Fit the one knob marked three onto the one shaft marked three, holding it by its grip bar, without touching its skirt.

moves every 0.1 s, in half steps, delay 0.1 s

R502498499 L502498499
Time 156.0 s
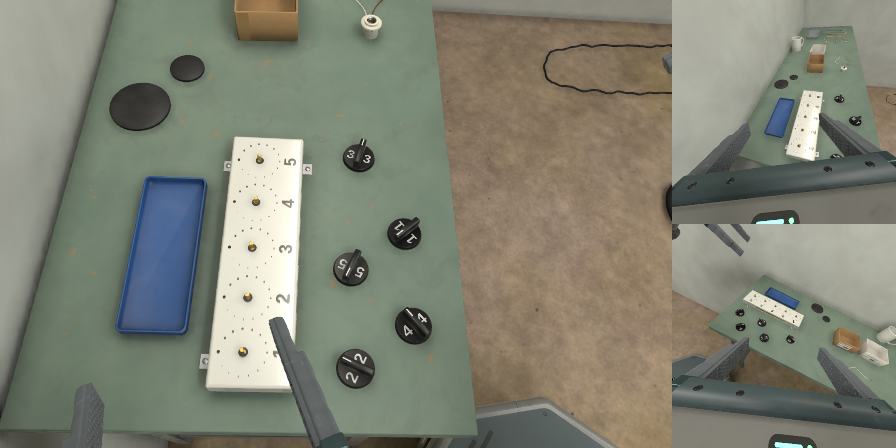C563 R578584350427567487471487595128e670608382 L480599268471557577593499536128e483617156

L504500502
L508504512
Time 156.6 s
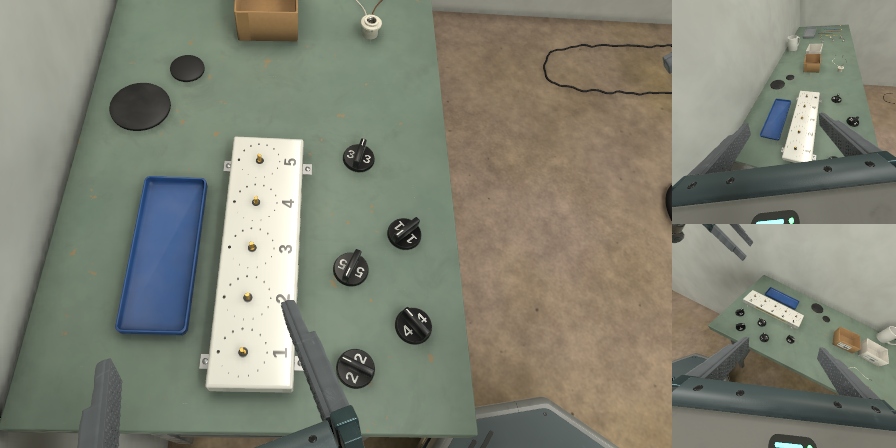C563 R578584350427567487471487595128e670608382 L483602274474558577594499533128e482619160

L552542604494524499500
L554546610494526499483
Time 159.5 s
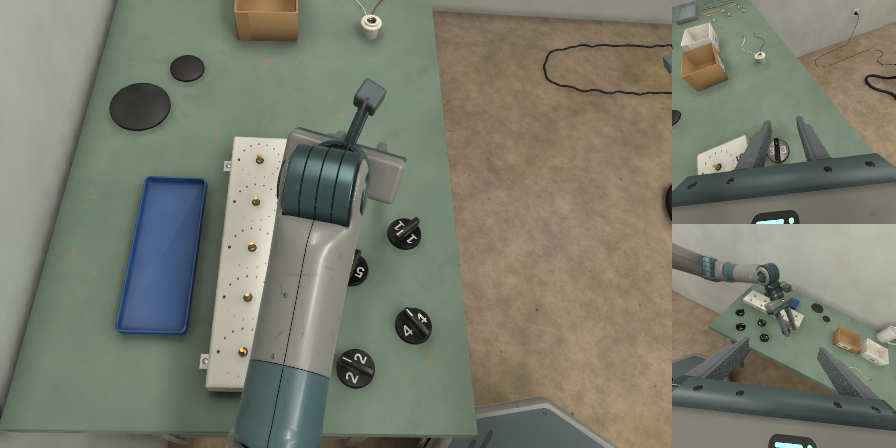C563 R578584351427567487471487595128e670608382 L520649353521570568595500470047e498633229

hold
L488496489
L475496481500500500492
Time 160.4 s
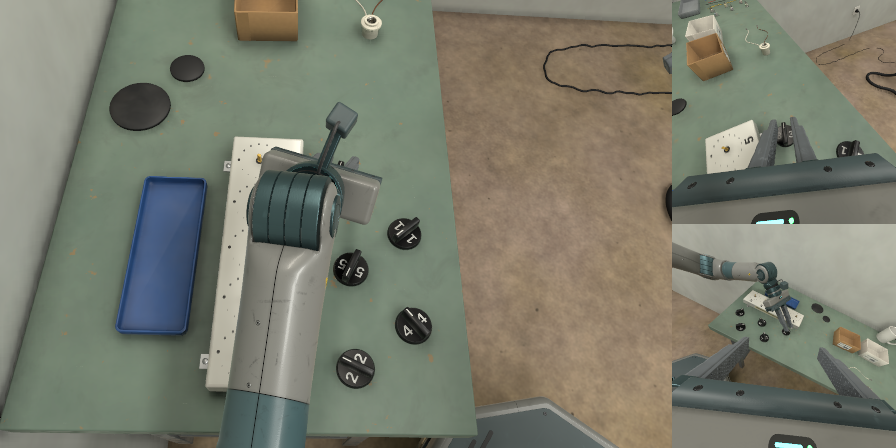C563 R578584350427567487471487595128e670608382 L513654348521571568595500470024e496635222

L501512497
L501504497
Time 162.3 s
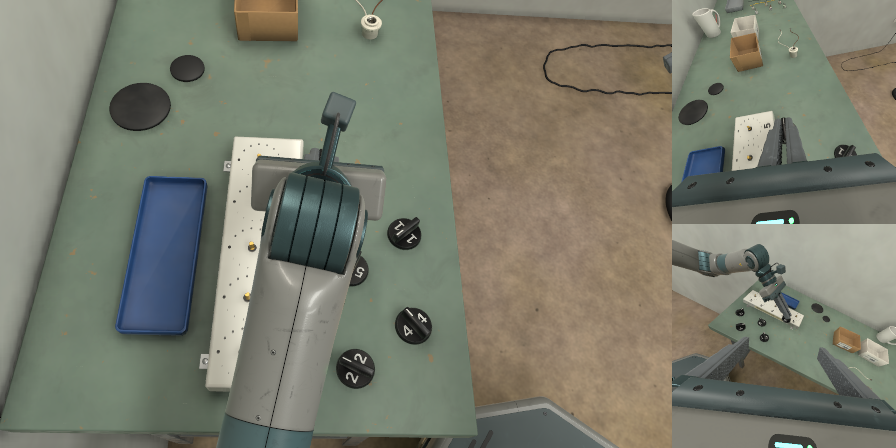C563 R578584350427567487471487595128e670608382 L503640338500571571600500500008e492633215

L420498412500460500500
L426504414500462500500
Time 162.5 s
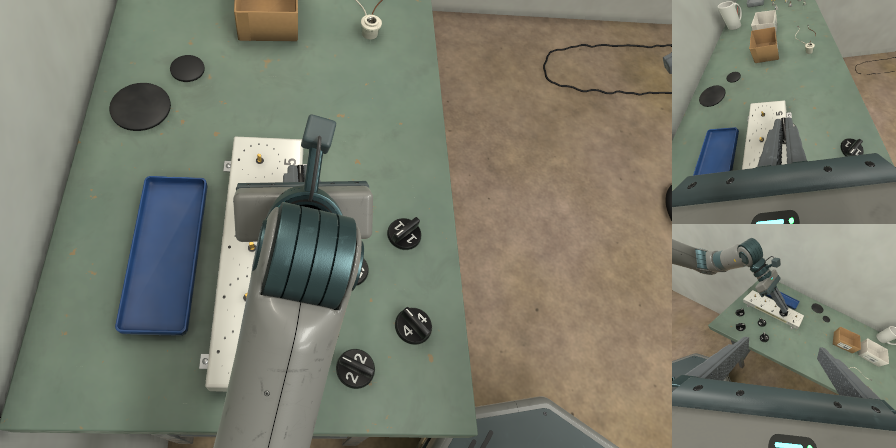C563 R578584350427567487471487595128e670608382 L497639333494570571600500508008e491634212

L438508428500466500500
L450514442500472500500
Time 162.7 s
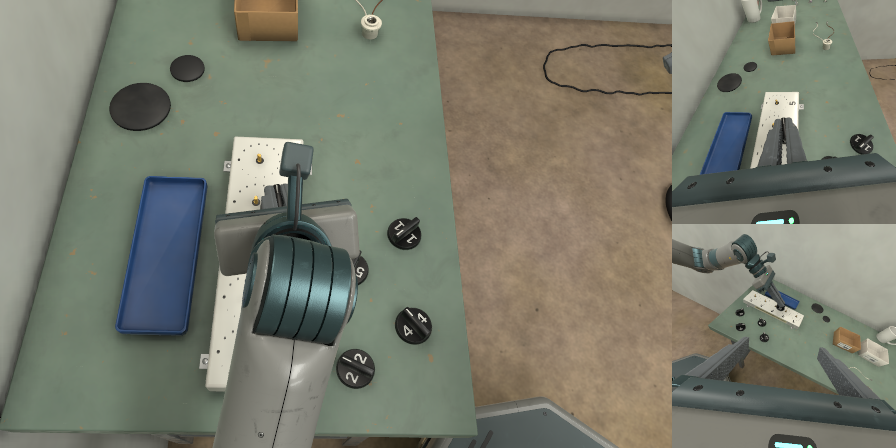C563 R578584350427567487471487595128e670608382 L489640324484570569597500522008e490635203

L467518462500482500500
L483518478
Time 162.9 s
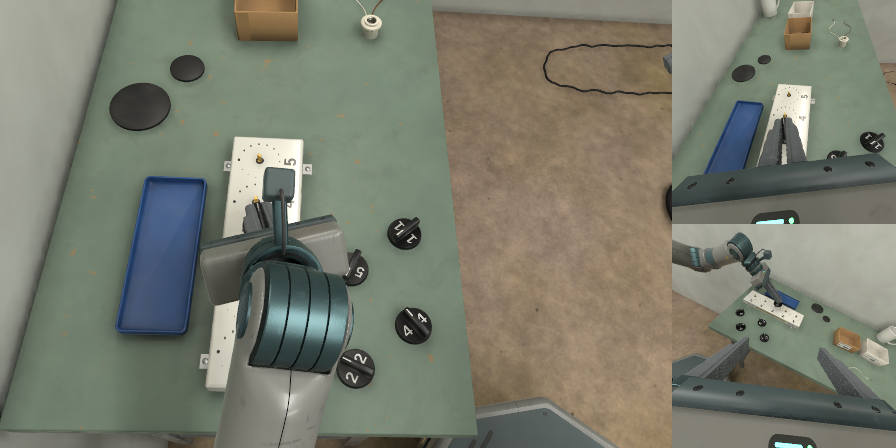C563 R578584350427567487471487595128e670608382 L485641320479570568595500530008e490636200

L492512488
hold
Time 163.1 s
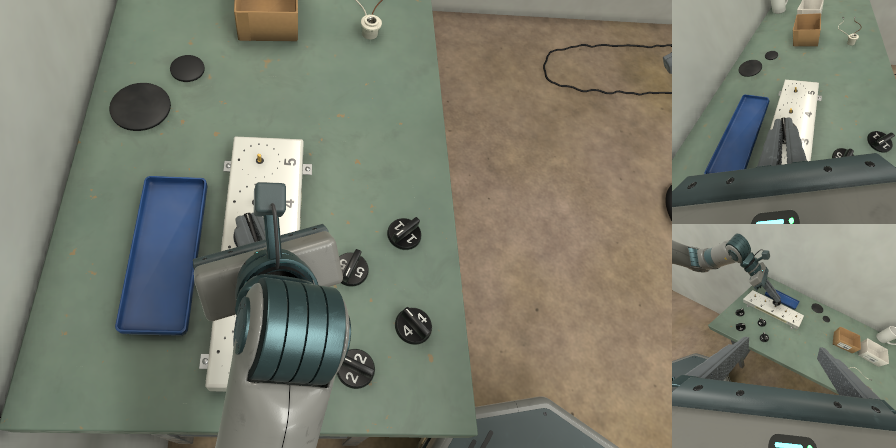C563 R578584350427567487471487595128e670608382 L484642318478570567595500532008e490637200

L501500497
hold
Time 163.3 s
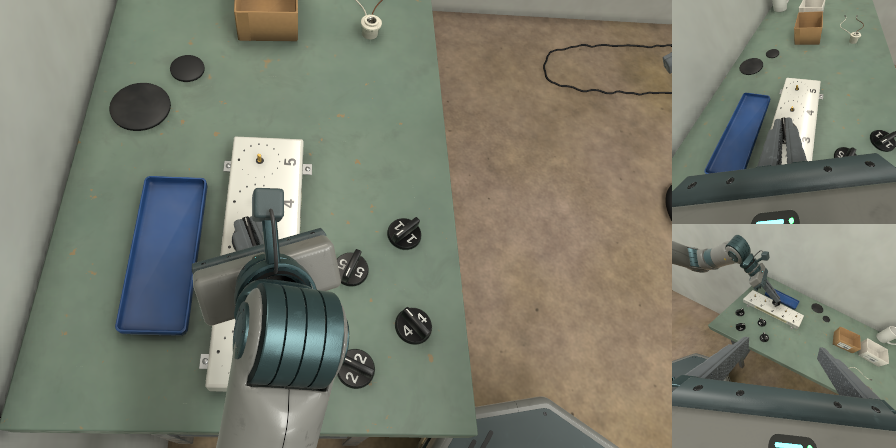C563 R578584351427567487471487595128e670608382 L484643318477570567595500532008e490637199

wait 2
L501502497
L501508497500498500500
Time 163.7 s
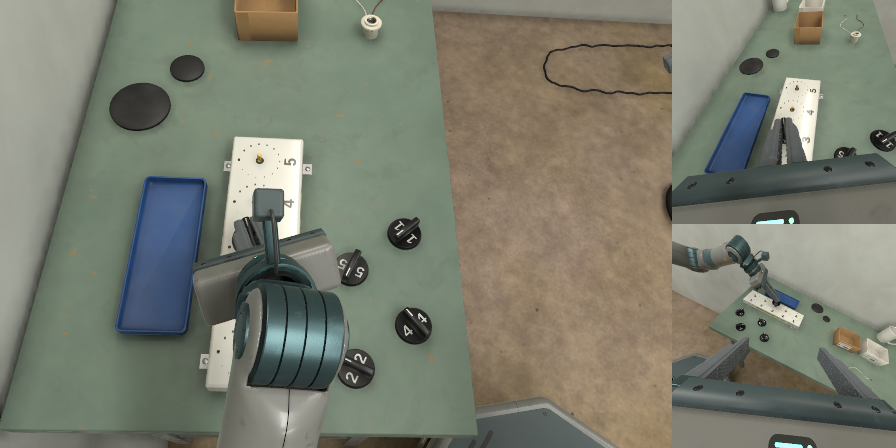C563 R578584350427567487471487595128e670608382 L484643318477570567595500532008e491637199

L499512498
L501512497
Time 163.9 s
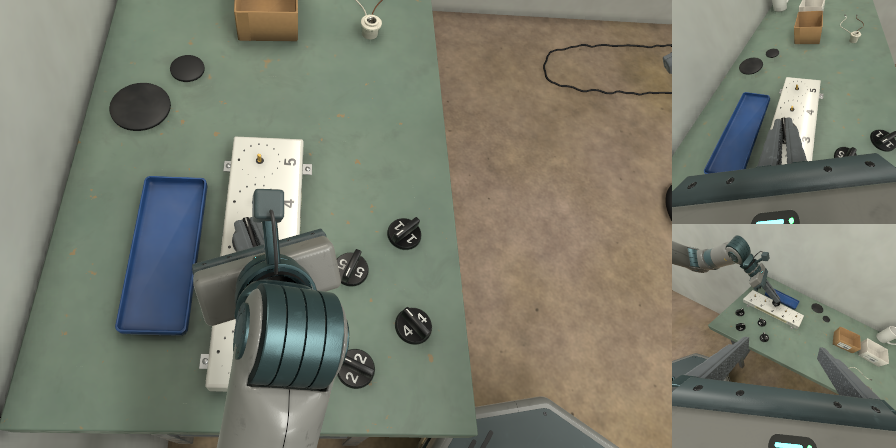C563 R578584350427567487471487595128e670608382 L484644318477570567595500532008e491638199

L501508497
L501506497
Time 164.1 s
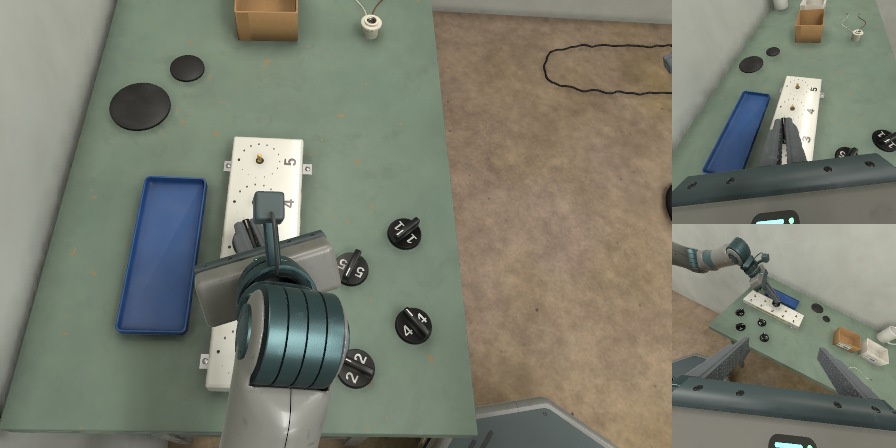C563 R578584350427567487471487595128e670608382 L484645318477571567594500533008e491638199

L501506497
L501506497
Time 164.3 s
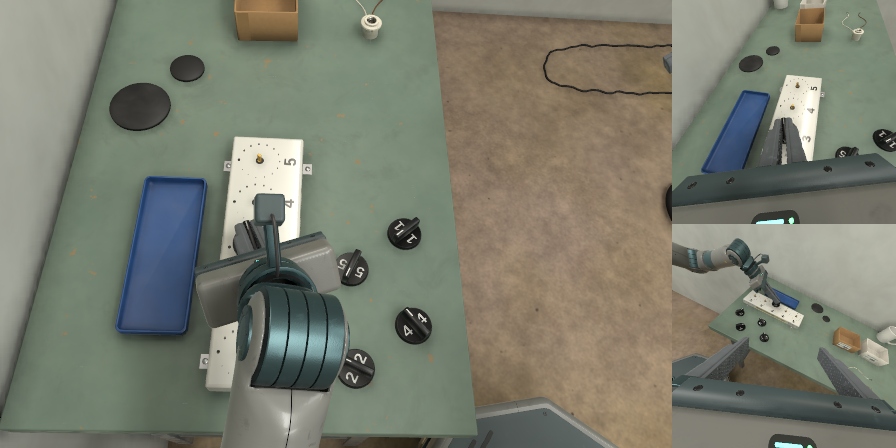C563 R578584350427567487471487595128e670608382 L484646318477570567594500533008e491639198

L501506497
L501508497
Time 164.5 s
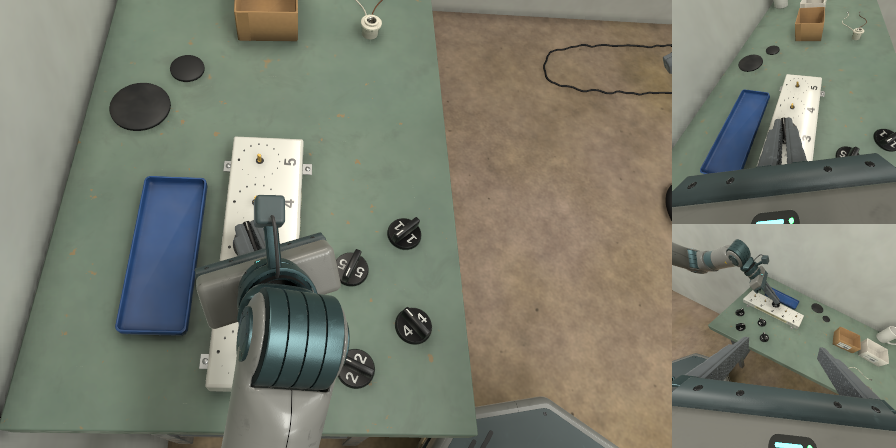C563 R578584350427567487471487595128e670608382 L484646318477570567594500533008e491639198

hold
hold
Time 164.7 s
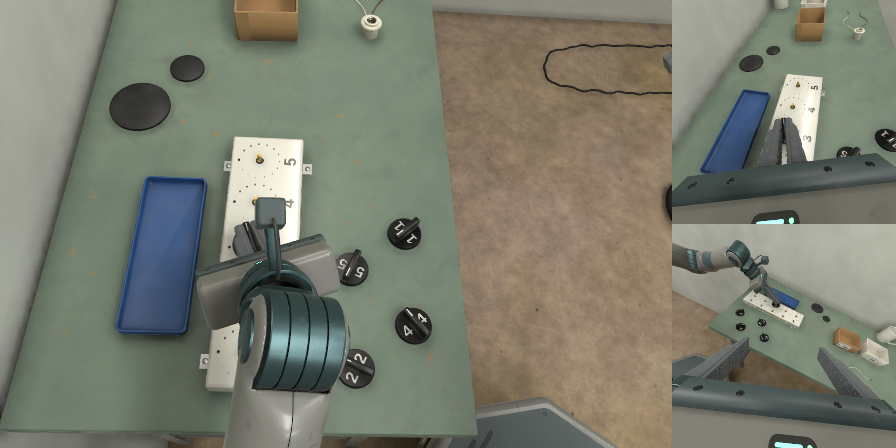C563 R578584350427567487471487595128e670608382 L483647318476570567594500533008e492639198

hold
L501510497
L501516497
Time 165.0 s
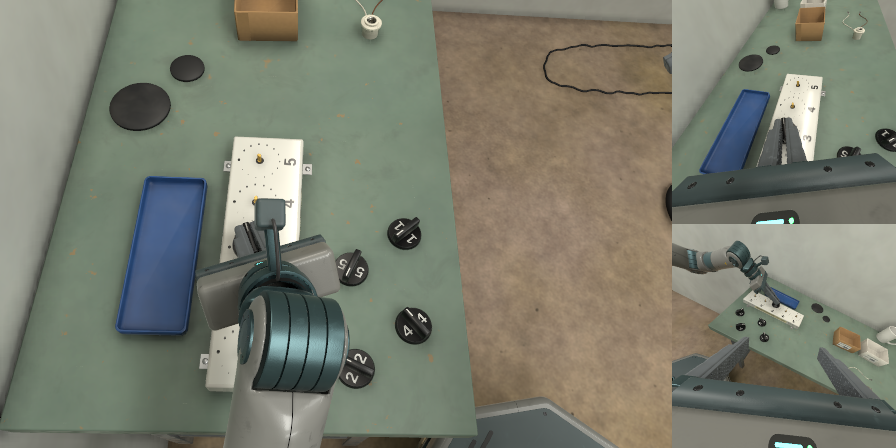C563 R578584350427567487471487595128e670608382 L483647318476570567594500533008e492640198

L502520499
L500520500
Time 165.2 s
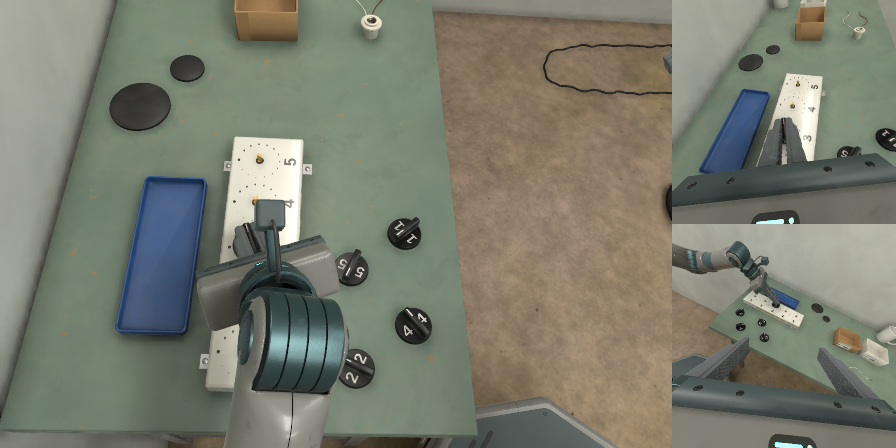C563 R578584350427567487471487595128e670608382 L483648318476570568594500533008e492640197

L500522500
L500522500
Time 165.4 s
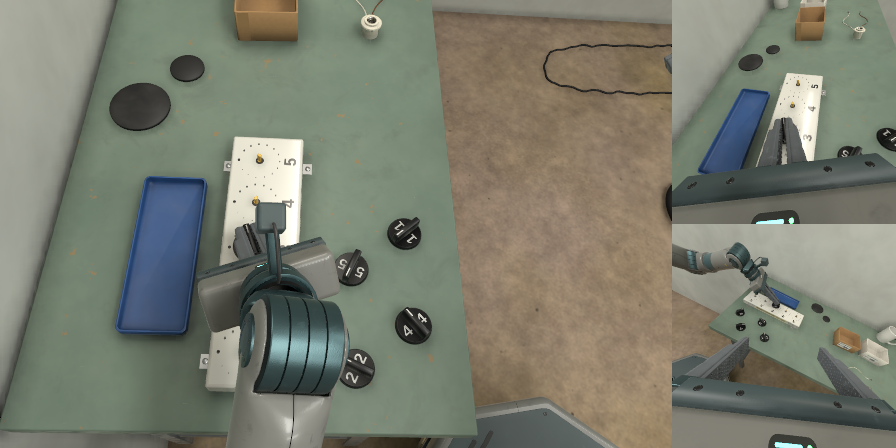C563 R578584350427567487471487595128e670608382 L483648318476569568594500533008e492640197

hold
hold
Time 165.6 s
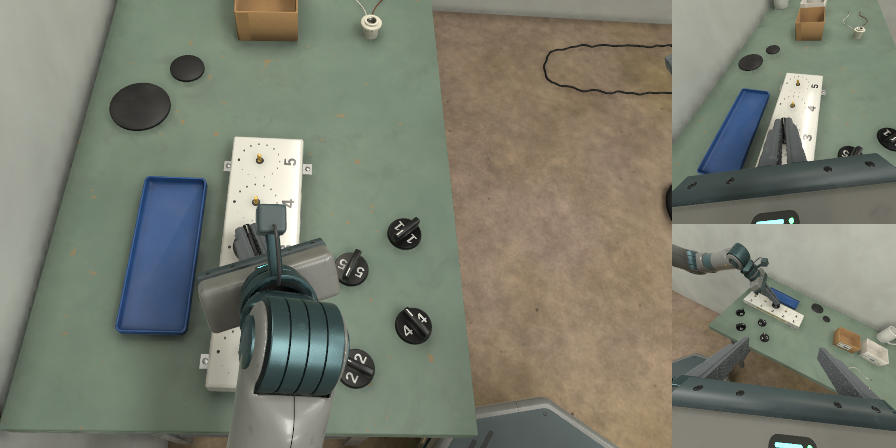C563 R578584350427567487471487595128e670608382 L483649318476570568594500533008e493641197

hold
hold
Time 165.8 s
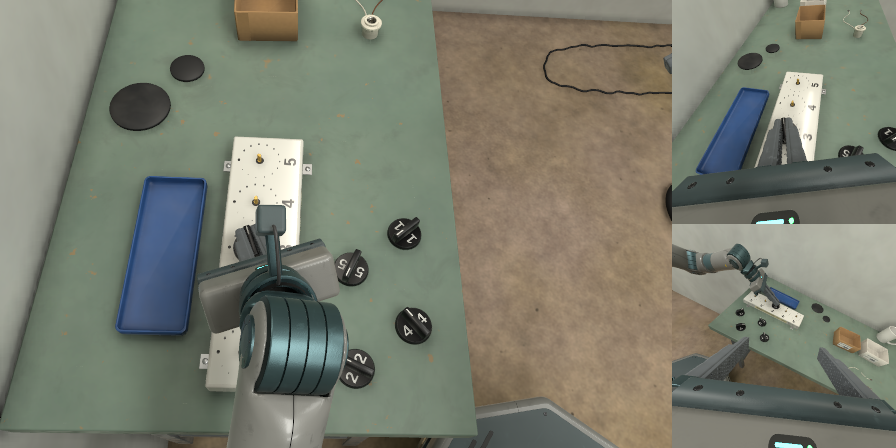C563 R578584350427567487471487595128e670608382 L483649318476570568594500533008e493641197

L501504497
L501496497
L501494497
hold
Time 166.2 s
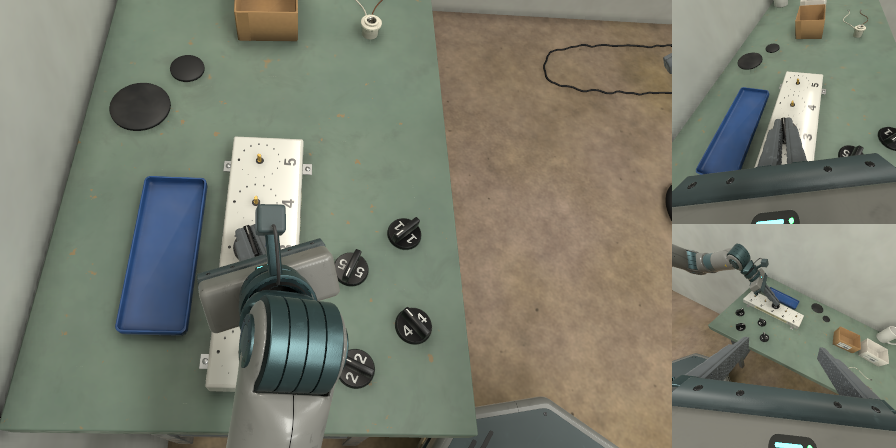C563 R578584351427567487471487595128e670608382 L483649318476570567594500533008e492641197

hold
hold
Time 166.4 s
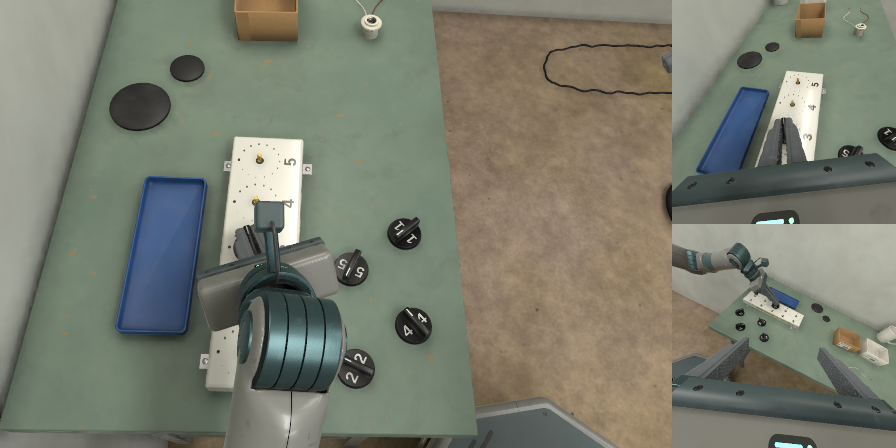C563 R578584351427567487471487595128e670608382 L483649318477571567594500533008e492640198

hold
hold
